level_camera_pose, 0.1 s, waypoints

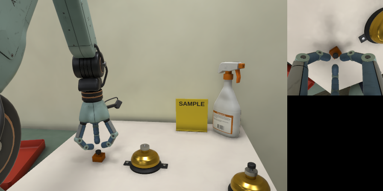R -155 317 636, 0 100 1, 23 1 -97, 26, tips 0 -21 133, 18 11 133, -18 11 133. Base. Camera 362, -1 25 97, 100 4 0
R461579409500600501523501403026t500500500i500500500m500500500 B500500500

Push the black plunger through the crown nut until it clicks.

R461584408500600501523501403026i499499500
